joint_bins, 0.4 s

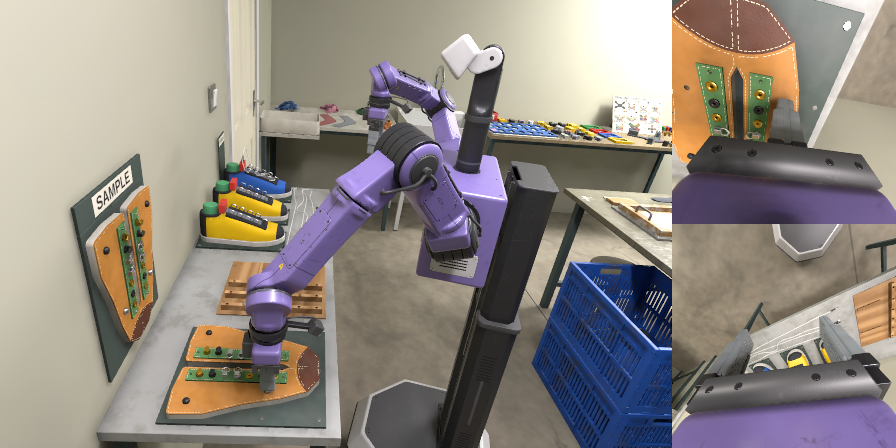R joints 155 62 68 122 3 -133 109, 325 -224 318, 0 0 -100, 0 100 0, 94. L joints 158 31 -35 107 -5 -44 -4, 372 538 38, 0 0 -100, -28 96 0, 0. Torso joints 719. Base. Camera 140 1113 707, 19 -87 -45, -97 -25 8

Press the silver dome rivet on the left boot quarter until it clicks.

128 128 128 128 128 128 128 255 122 131 130 127 126 133 127 1 128 128 128 128
